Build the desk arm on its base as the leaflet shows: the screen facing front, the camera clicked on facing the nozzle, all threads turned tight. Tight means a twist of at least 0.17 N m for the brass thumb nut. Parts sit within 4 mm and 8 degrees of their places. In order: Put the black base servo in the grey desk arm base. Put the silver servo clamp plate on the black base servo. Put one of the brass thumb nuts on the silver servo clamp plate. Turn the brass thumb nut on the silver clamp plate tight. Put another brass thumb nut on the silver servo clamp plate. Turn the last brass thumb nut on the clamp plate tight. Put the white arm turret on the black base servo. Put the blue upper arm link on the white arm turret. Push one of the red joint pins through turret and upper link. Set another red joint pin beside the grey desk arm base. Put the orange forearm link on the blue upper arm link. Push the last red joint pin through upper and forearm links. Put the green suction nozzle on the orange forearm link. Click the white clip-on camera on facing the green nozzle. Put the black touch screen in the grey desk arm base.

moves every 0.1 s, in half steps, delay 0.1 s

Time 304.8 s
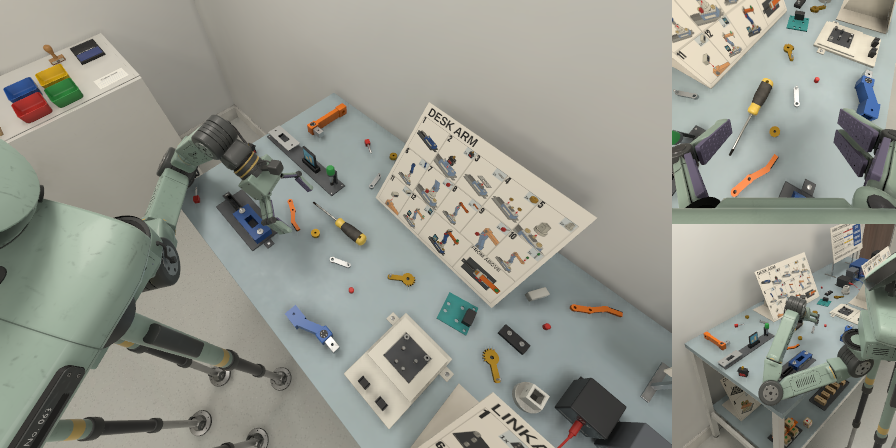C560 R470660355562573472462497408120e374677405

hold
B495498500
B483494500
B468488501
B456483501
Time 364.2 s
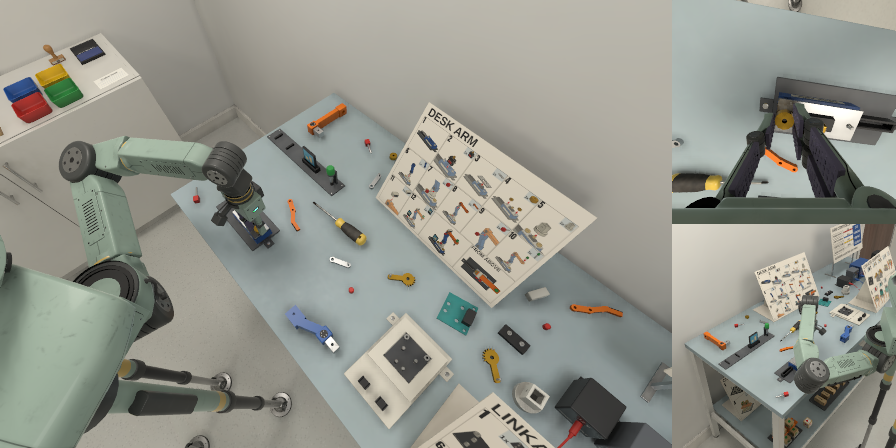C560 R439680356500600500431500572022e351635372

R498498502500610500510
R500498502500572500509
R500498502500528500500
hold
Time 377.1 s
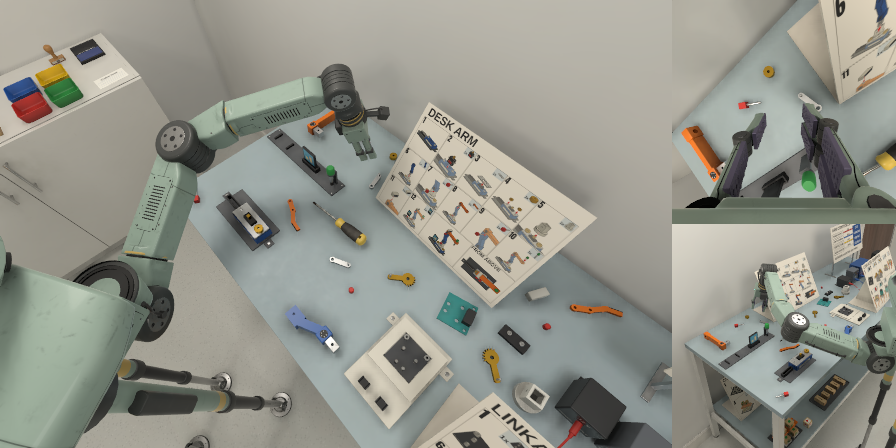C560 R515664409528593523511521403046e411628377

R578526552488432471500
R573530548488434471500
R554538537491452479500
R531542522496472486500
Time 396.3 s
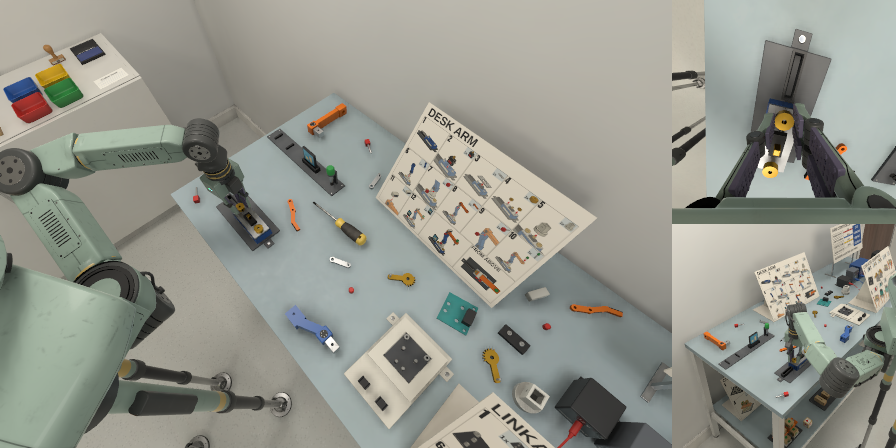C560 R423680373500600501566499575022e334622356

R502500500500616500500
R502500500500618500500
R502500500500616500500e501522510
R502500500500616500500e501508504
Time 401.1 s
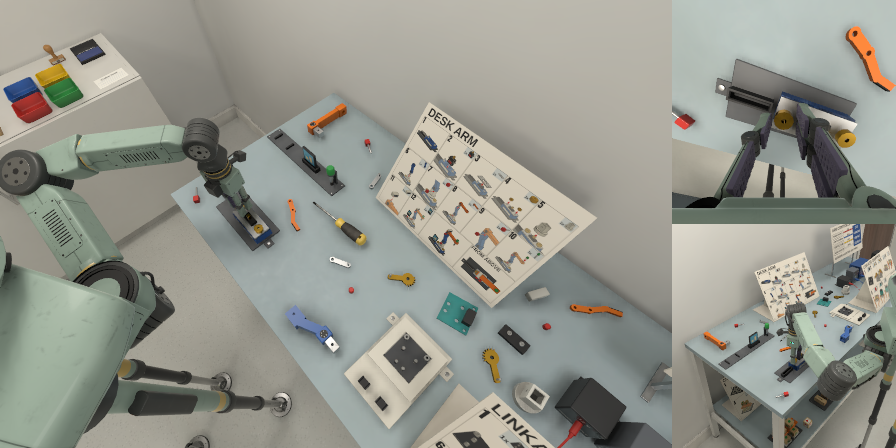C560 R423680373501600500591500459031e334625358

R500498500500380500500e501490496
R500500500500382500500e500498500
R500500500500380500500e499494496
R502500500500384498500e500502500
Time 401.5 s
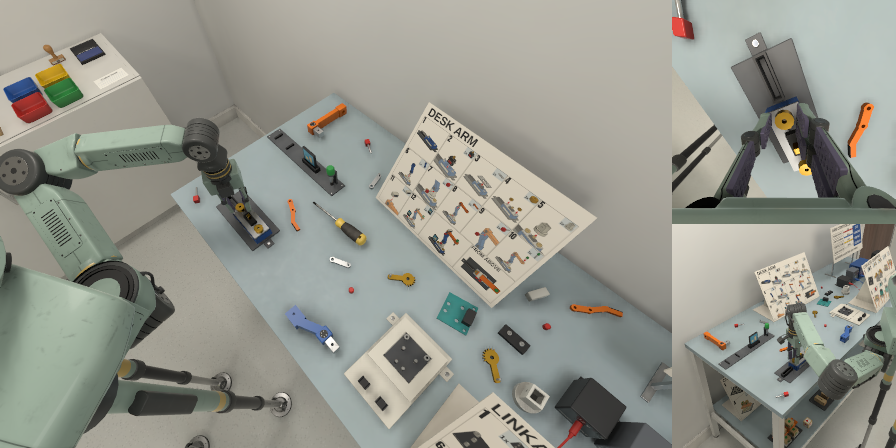C560 R423680373500600500591500541031e334624357

R500500500500392500500e501486494
R500500500498428500500
hold
hold
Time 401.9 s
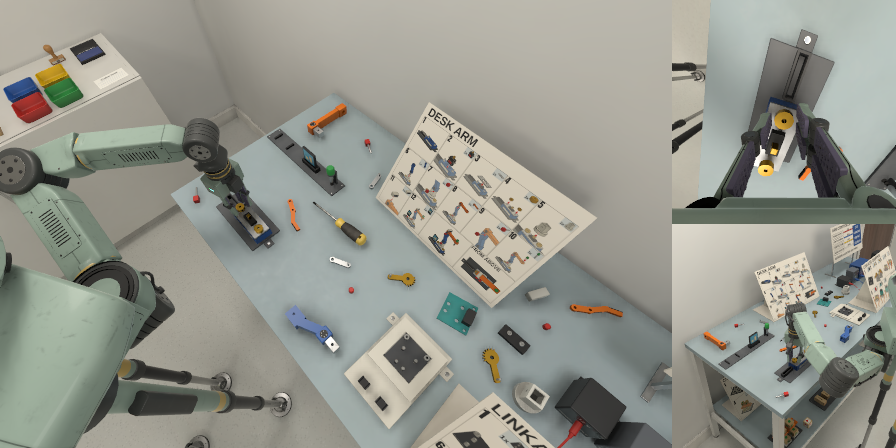C560 R423680373500600500549500587031e334622356

R500500500500500500469
hold
hold
hold
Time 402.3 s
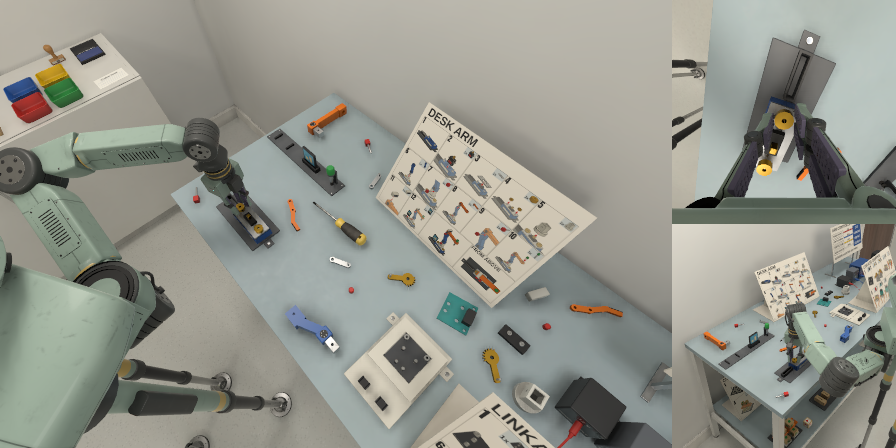C560 R423680373500600500549500587023e334622356

hold
hold
hold
hold
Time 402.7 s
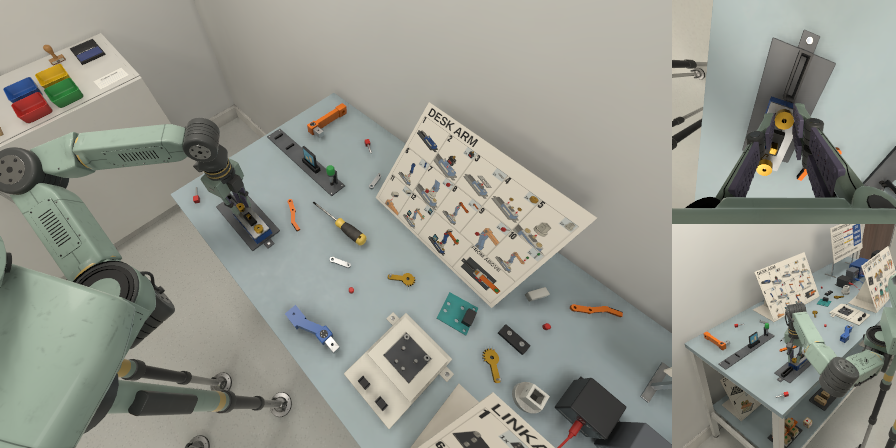C560 R423680373500600500549500587022e334622356

R500500500500548500500
R500500500502594500500
R500500500502616500500
R500500500500618500500e502558526
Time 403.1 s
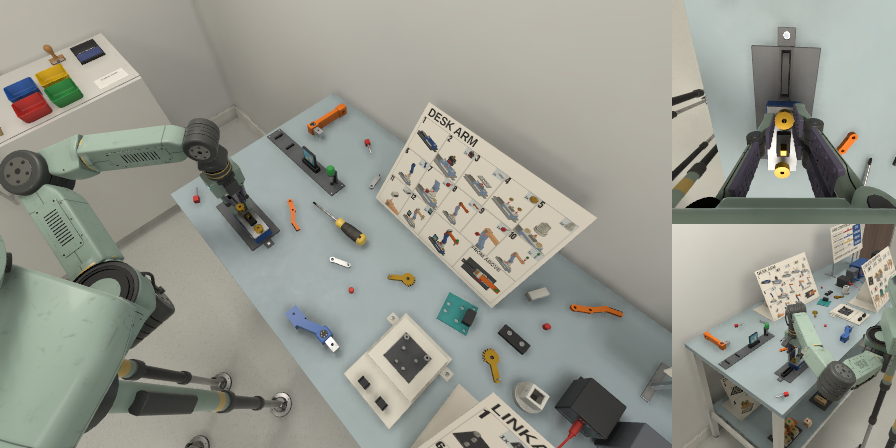C560 R423680373500600500580500560022e334626358

R500500500500618500500
R500500502500618500500e501524510
R500500502500618500500e501510504
R500500500500618500500e498498498
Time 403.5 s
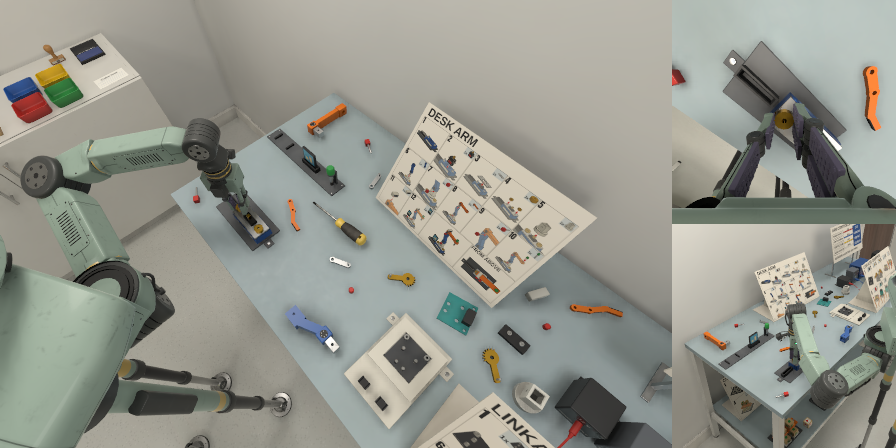C560 R423680373500600500598500481022e335635362

R500500500500616500500e495490495
R502500500500618500500e495492497
R502500500500618500500e500498500
R502500500500620500500e498506502
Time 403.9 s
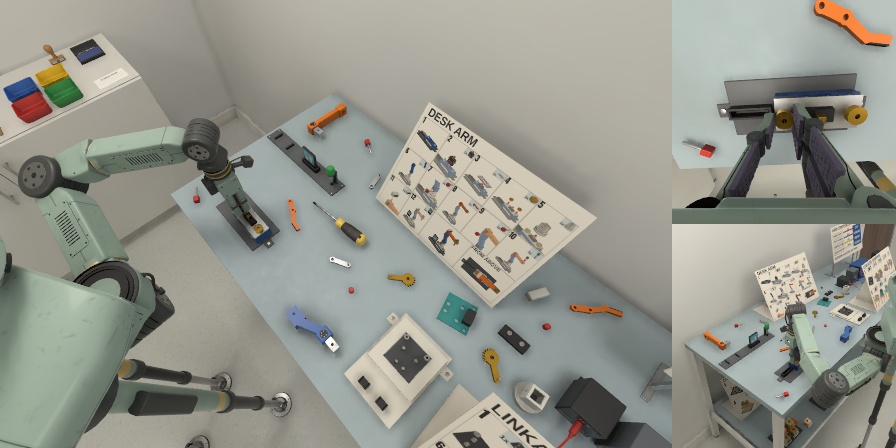C560 R423680373500600500553500415022e335634362

R502500500500618500500e500504502
R502500500500618500500e500504502
R502500500500620500500e497492496
R502500500500620500500e498500500
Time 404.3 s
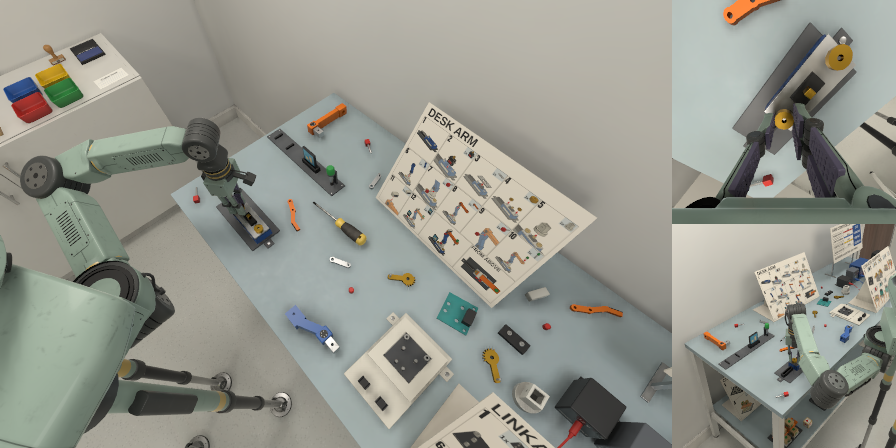C560 R423680373500600500472500404022e335635362

R502500498500618500500e498496498
R502500498500618500500e501508504
R502500498500620500500e498498498
R500498498500620500500e498498498
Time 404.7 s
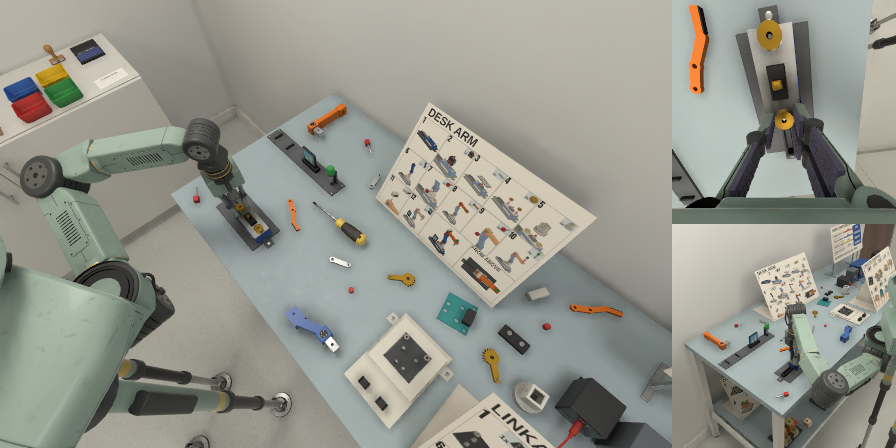C560 R423680374500600500410500457022e335634362

R500498498500616500500e497494496
R500498498500618500500e500506502
R500498498500618500500e500500500
R500498498500620500500
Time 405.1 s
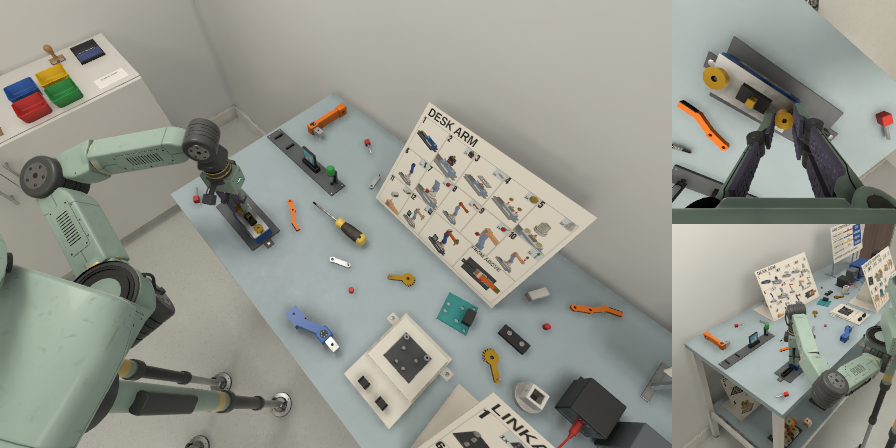C560 R423680374500600500407500538022e335634362

R500498498500616500500e506532513
R500498498500610500510
R500498498500572500509
R500500500
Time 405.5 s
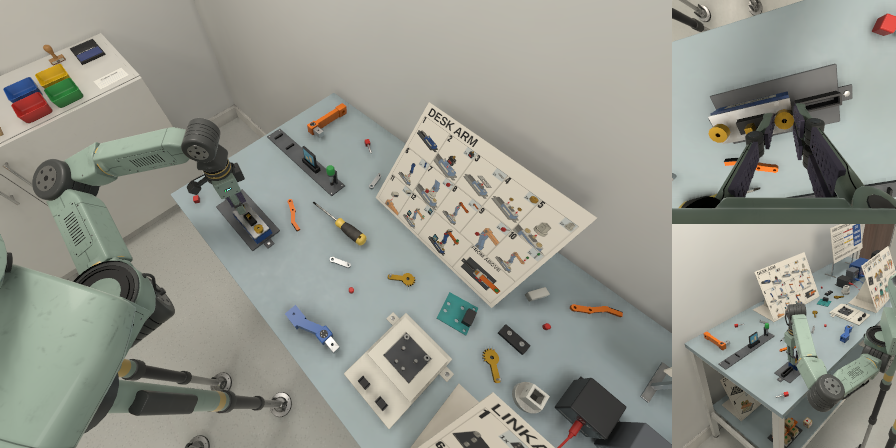C560 R423680373501600500461500592027e336640364

hold
R500500500500492500500
R500500500500454500500
R500500500500410500500
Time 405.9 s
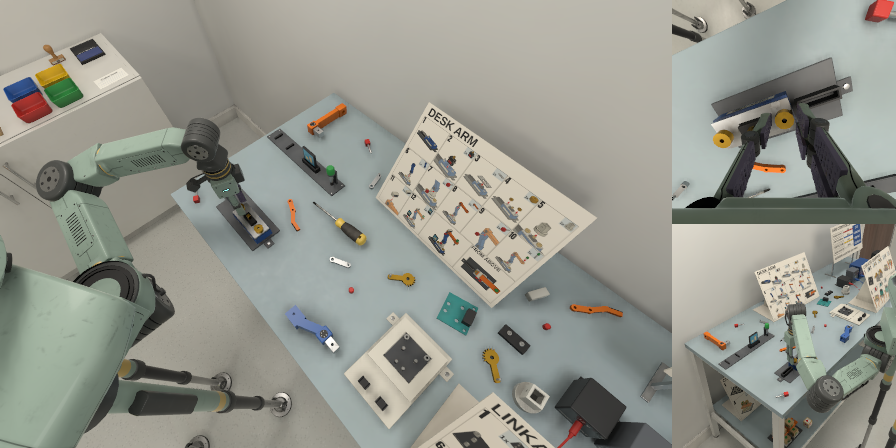C560 R423680373501600500462500593032e336642365

R498500500500386500500
R500500500500384500500e493444477
R500500500498382500500
R500500500498382498500
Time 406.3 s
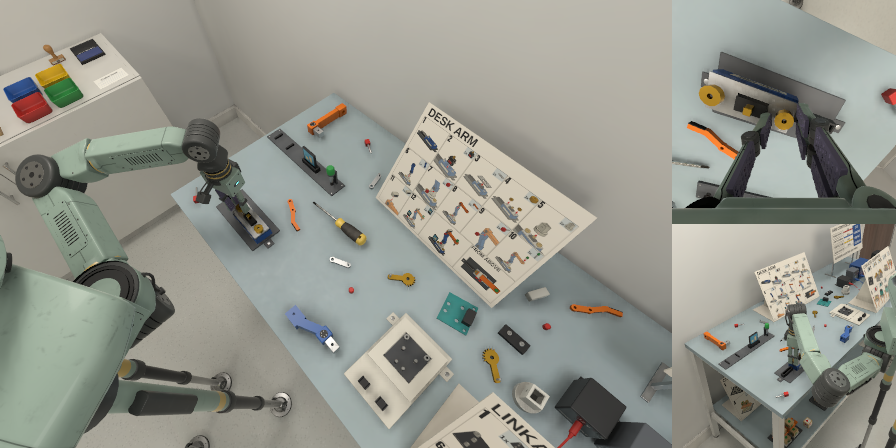C560 R423680373500600501408500539032e335633361

R498500500500382498500e495466480
R498500500500384500500e498478488
R500498500500382500500e501490496
R500498500500382500500e499492496
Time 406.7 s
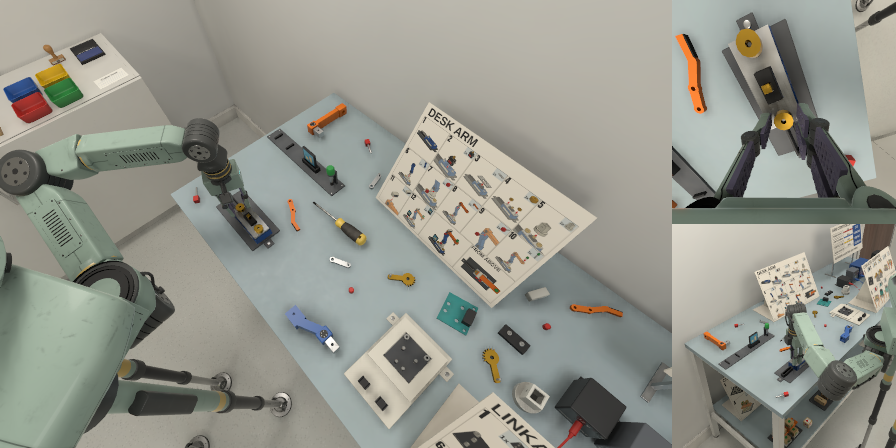C560 R423680373500600500409500458032e334625358

R500500500500382500500e500504502
R500500500500382500500e500502502
R502500500500384498500e498504500
R500500500500380498500e498504500
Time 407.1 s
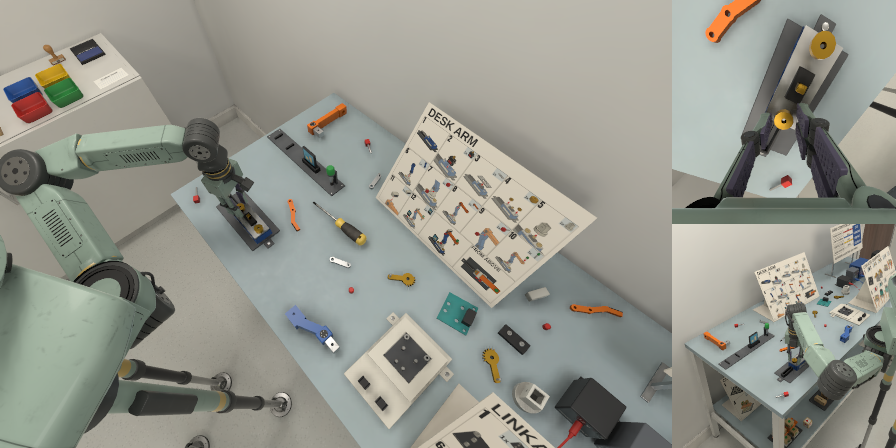C560 R423680373500600500471500404032e334624357

R500500500500382500500e500500500
R500500500498382500500e501506504
R500500500500384500500e500500500
R500500500500382500500e500500500
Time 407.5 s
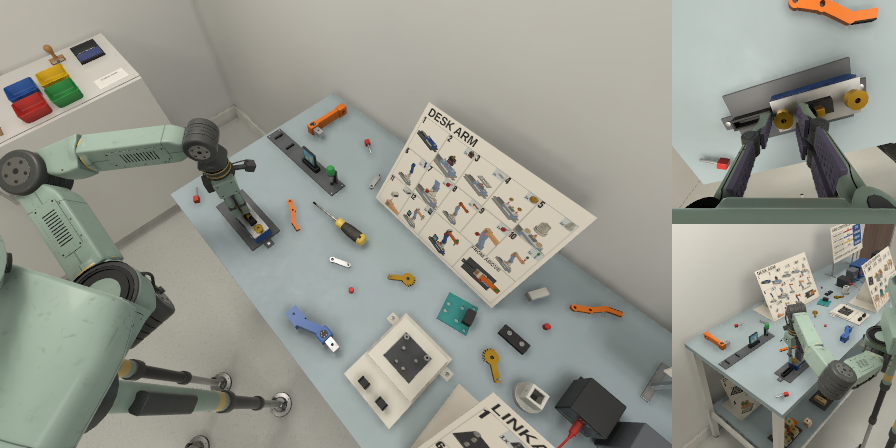C560 R423680373501600500551500414032e334625358

R500500500500382500500e499492496
R500500500500384500500e500496498
R500500500500382500500e500502502
R500500500500380500500e500498500
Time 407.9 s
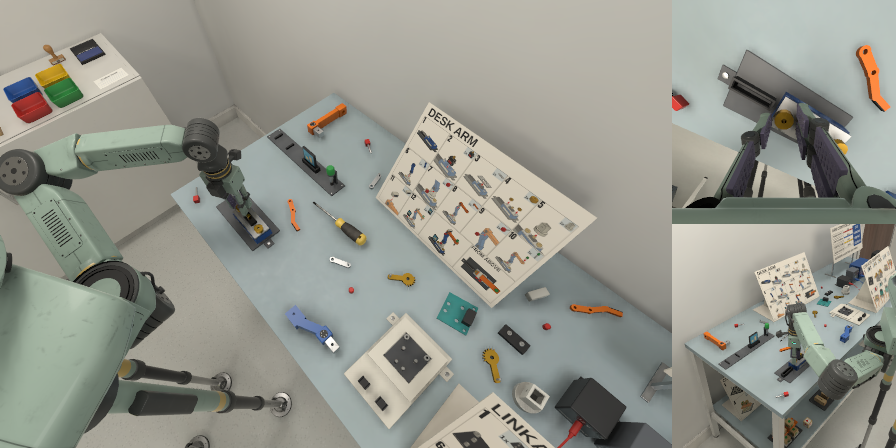C560 R423680373500600501598500480032e334624357

R500500500500382498500e498504500
R500500500500384500500e500500500
R500500500498382500500e500504502
R500500500498390500500
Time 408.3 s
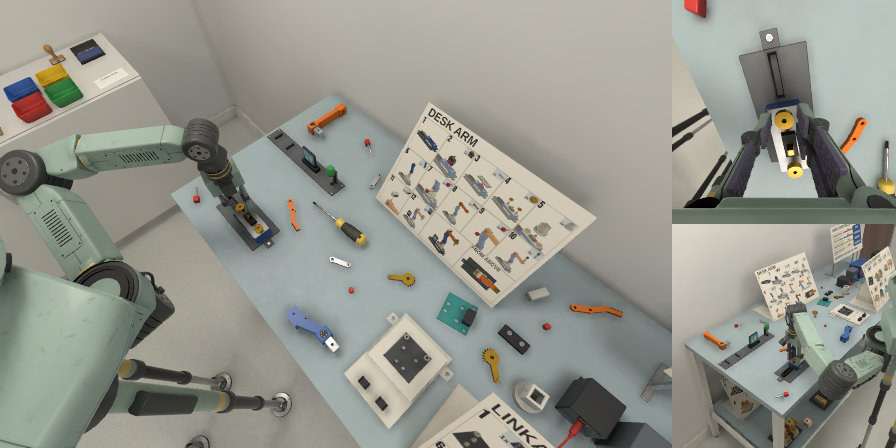C560 R423680373500600501581499559032e334624357

R500500500500428500500e499484492
R500500500500472500500
hold
R500500500500500500469
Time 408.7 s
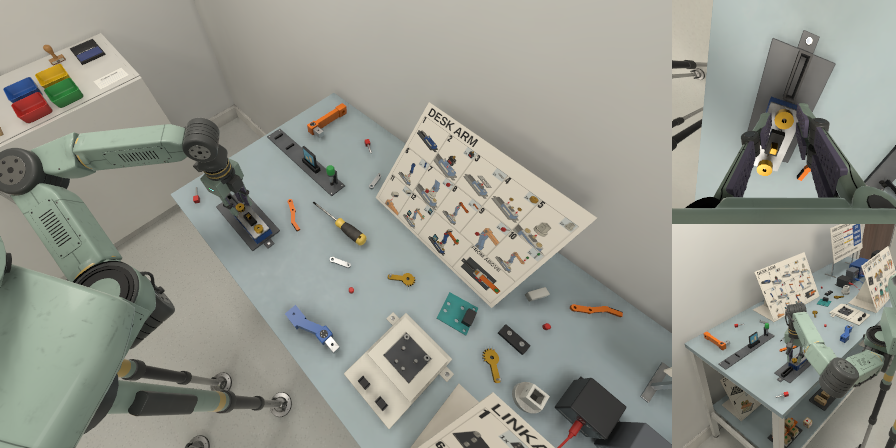C560 R423680373500600500549500587032e334622356

hold
R500500500
hold
hold
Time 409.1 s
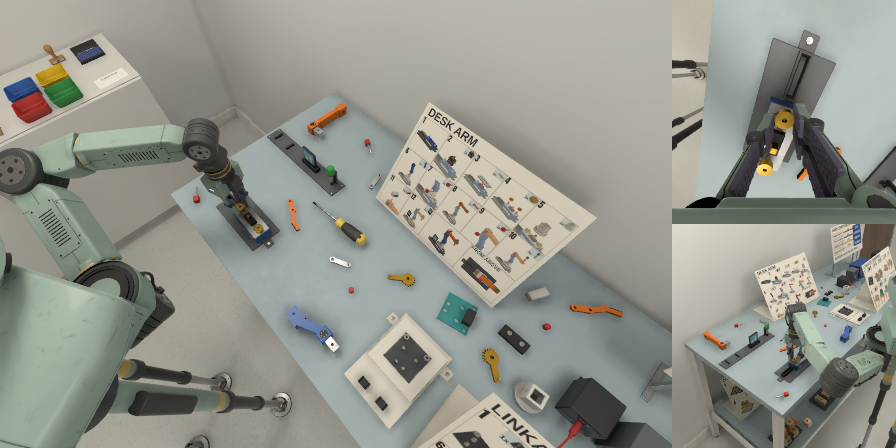C560 R423680373500600500549500587023e334622356

hold
hold
hold
R500500502500546500500
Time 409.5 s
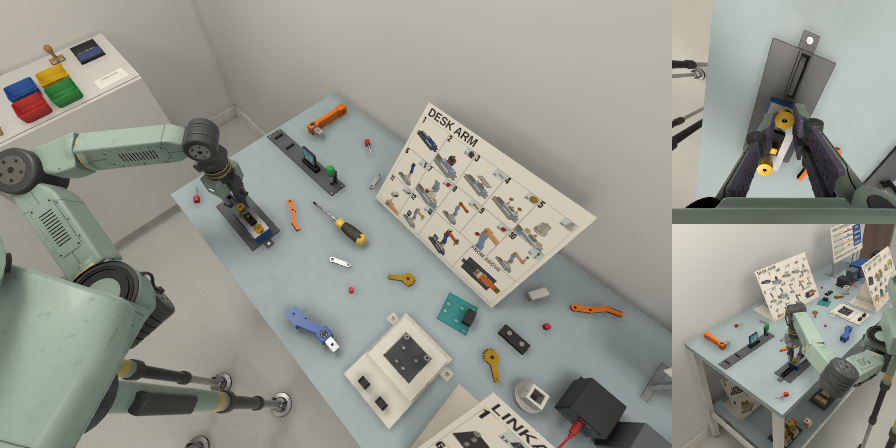C560 R423680373500600500549500587022e334622356

R500500502500592500500
R500500502500616500500
R500500502502618498500
R500500502502620498500
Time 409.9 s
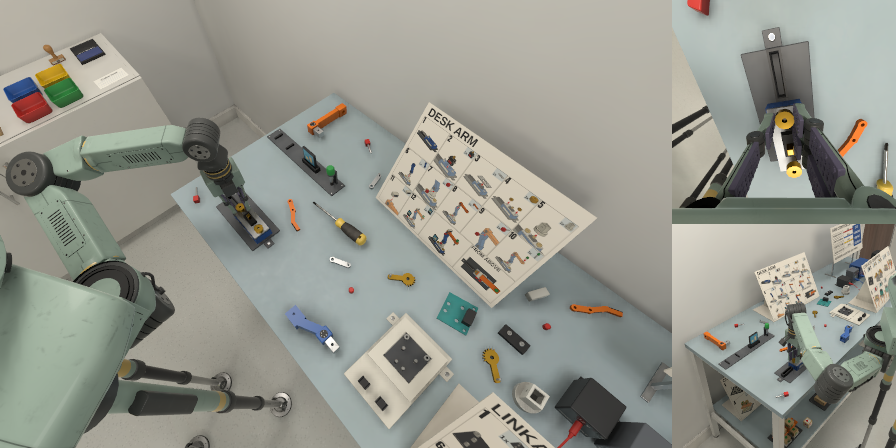C560 R423680373500600500590500543022e335628360

R502500502502620500500e501524510
R502500500500618500500e500498500
R502500500500620500500e500498500
R502500500500620500500e498500500
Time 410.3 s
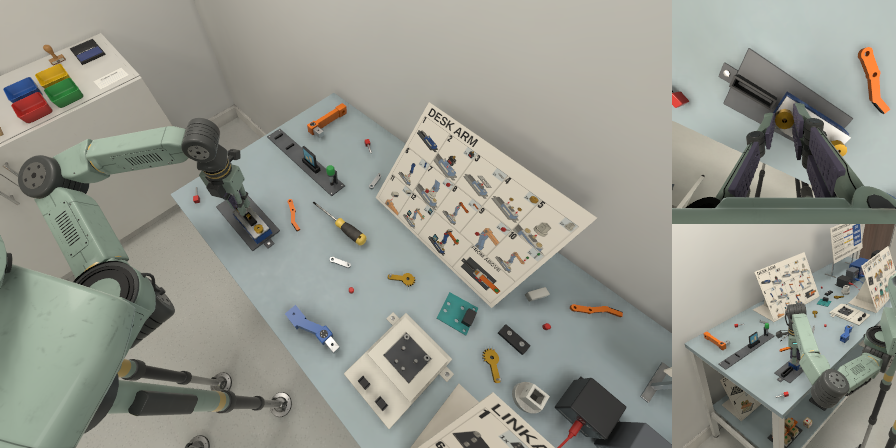C560 R423680373500600500593500462022e335634362

R502500500500620500500e501508504
R502500500500616500500e500500500
R502500500500618500500e500504502
R502500498500620500500e497492496
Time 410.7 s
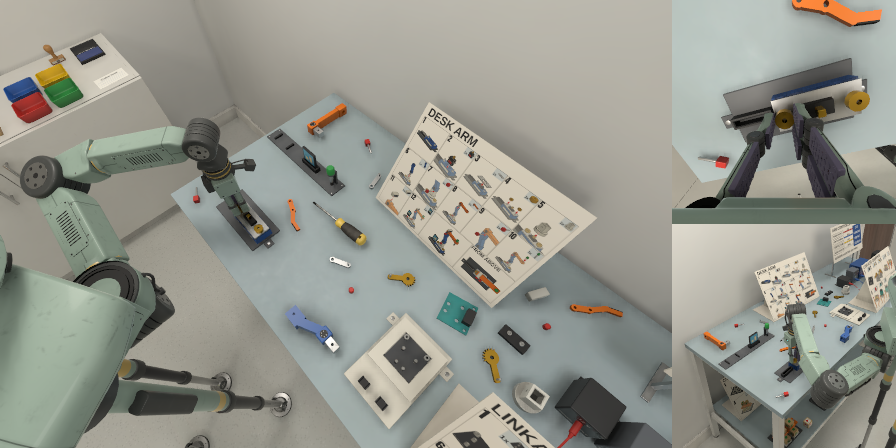C560 R423680374500600500533500406022e335635362

R502500498500616500500e498500500
R502500498500618500500e498496498
R502500498500618500500e498506502
R500500498500620500500e498498498
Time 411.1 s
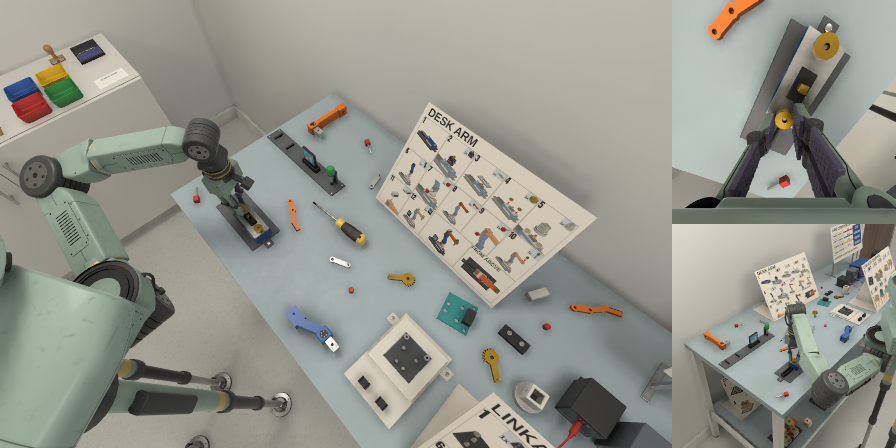C560 R423680374500600500453500411022e335634362

R500500498500620500500e500502500
R500500498500616500500e497496496
R500500498500618500500e500502500
R500500498500618500500e500500500
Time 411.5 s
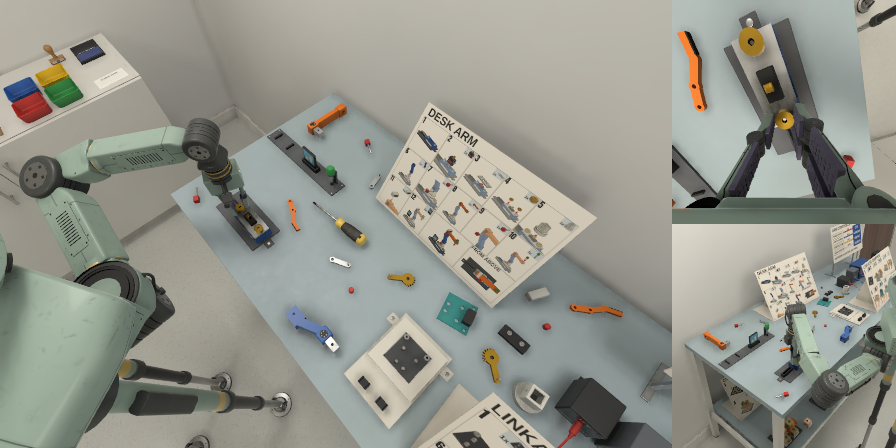C560 R423680374500600500403501475022e335634362

R500500498500620500500e500504502
R500500498500616500500e500500500
R498500498500618500500
R498500500500618500500e506534513
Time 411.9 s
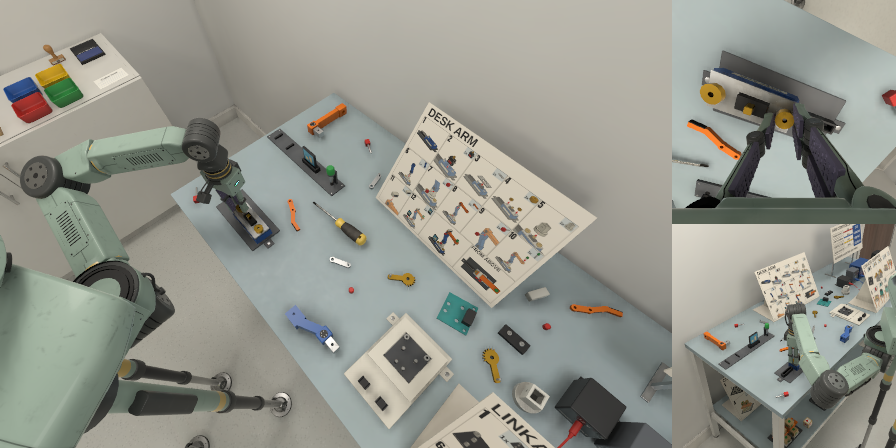C560 R423680373501600500417500556022e335635362

R498500500500610500510
R500500500500572500509
R500500500500528500500
hold
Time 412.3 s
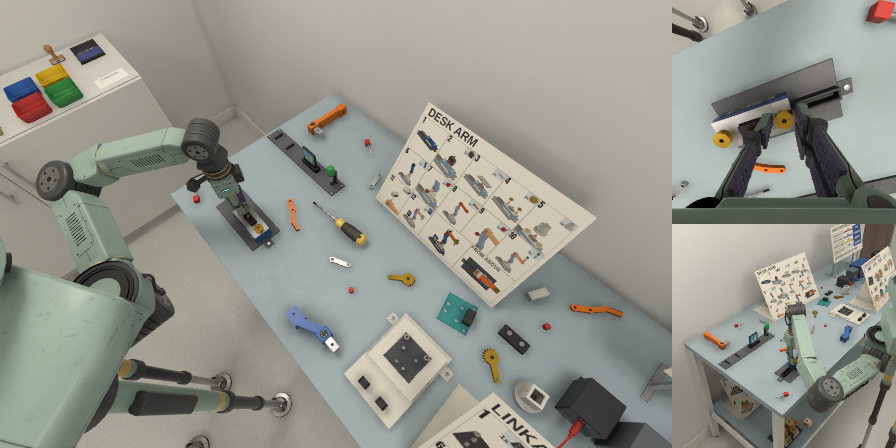C560 R423680373501600500466500594032e336642365

hold
hold
R500502500500492500500
R500502500500454500500
R500500500500412500500
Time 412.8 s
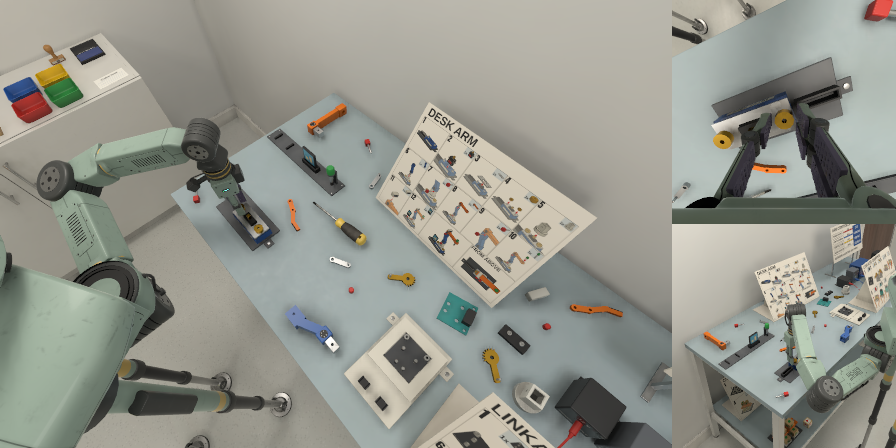C560 R423680373501600500464500593032e336642365

R500500500500388500500
R500500500500384500500
R500500500500380500500e494442475
R500500500500382500500
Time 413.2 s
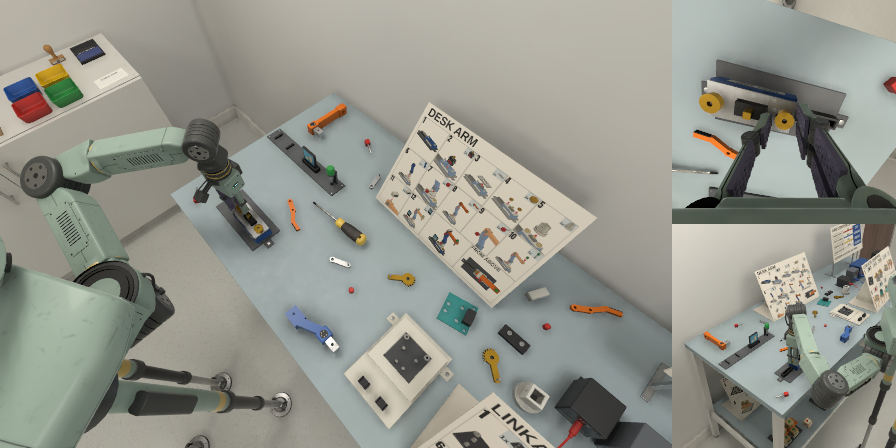C560 R423680373500600500412500548032e335633362

R500500500500382500500
R500498500500384498500e496480488
R500498500500384498500e498504500
R500500500500384498500e498504500
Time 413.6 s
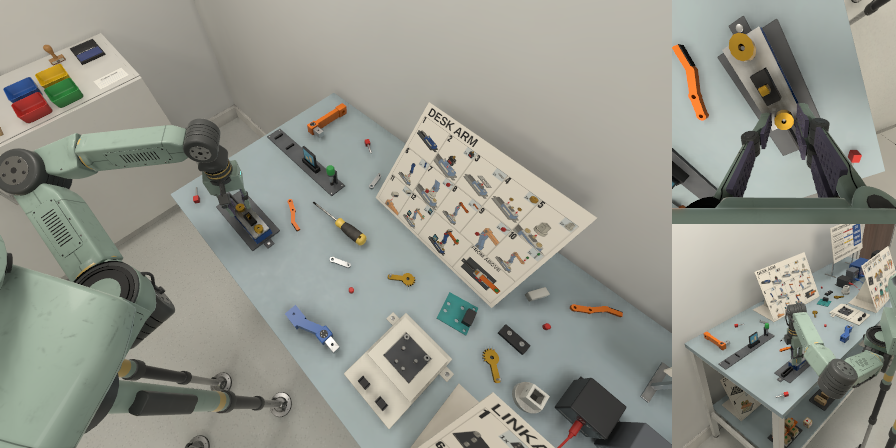C560 R423680373500600501406500466032e334624357

R500500500500382500500e501506504
R500500500498384500500e500500500
R500500500498384500500e500504502
R498500500500384500500e499492496
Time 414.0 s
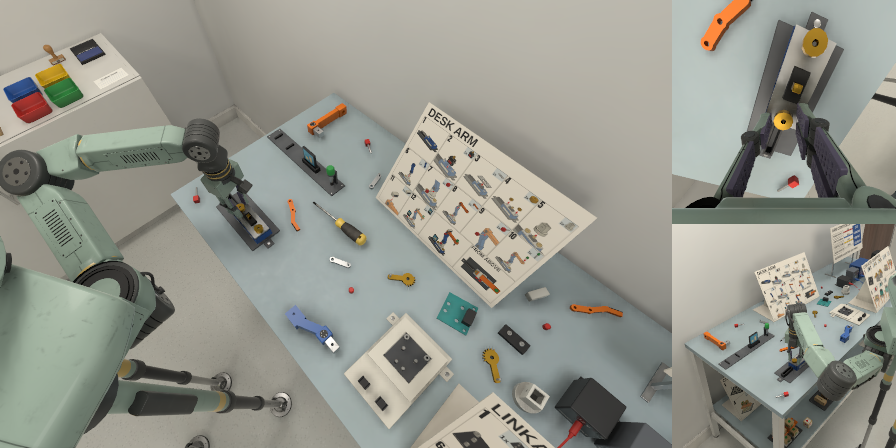C560 R423680373500600500461500408032e334625358

R500500500500382500500e500496498
R500500500500380500500e500500500
R500502500500382500500e500500500
R500500500500382500500e500504502
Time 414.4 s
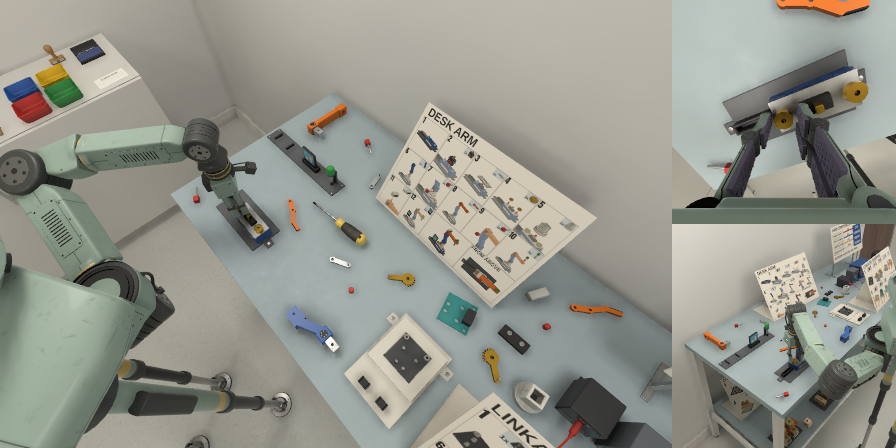C560 R423680373500600500541500409032e334624357

R500500500500384500500e500500500
R500500500500382500500e500504502
R500500500500382500500e500504502
R500500500500382498500e500500498
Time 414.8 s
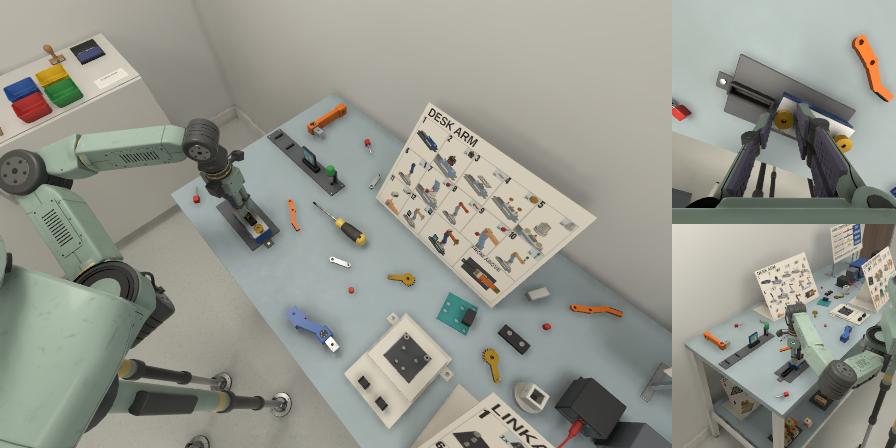C560 R423680373500600500595500470032e334624357

R500500500500382500500e500504502
R500500500500382500500e502492498
R500500500500384500500e500498500
R500500500500390500500e499488494
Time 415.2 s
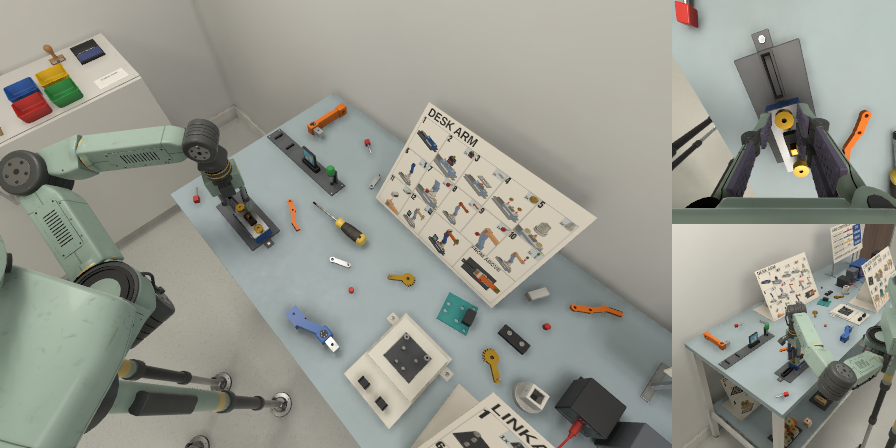C560 R423680373500600500586499550032e334625358

R500500500498428498500
hold
R500500500500496500500
R500500500500500502469
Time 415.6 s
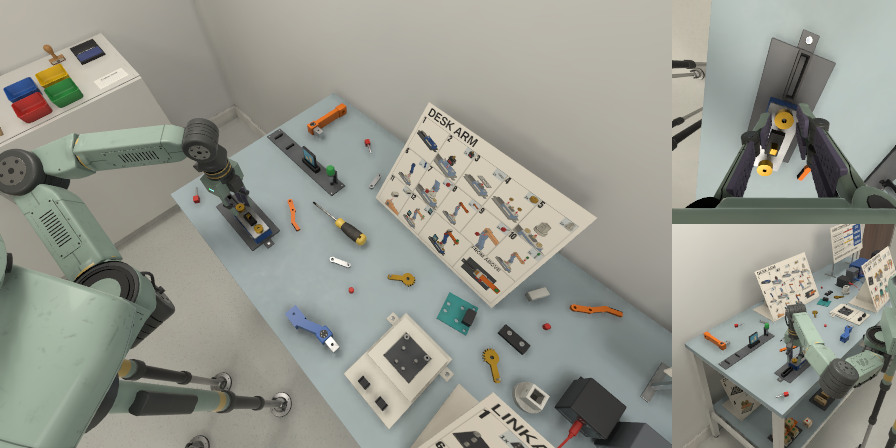C560 R423680373501600500549500587032e334623356

hold
R500500500500500500500
hold
hold
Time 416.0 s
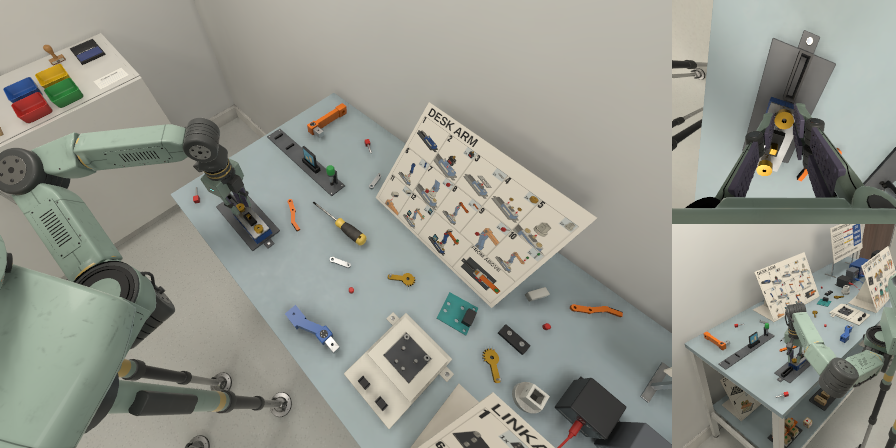C560 R423680373500600500549500587023e334622356

hold
hold
hold
R500500500500544500500
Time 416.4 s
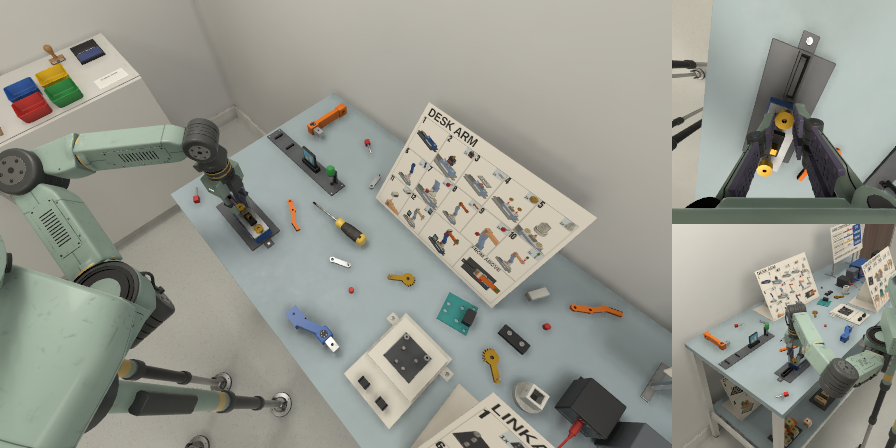C560 R423680373500600500549500587022e334622356

R500500500500590500500
R500500500500612500500
R502500500500614500500e504558528
R502500500500612500500e503548522
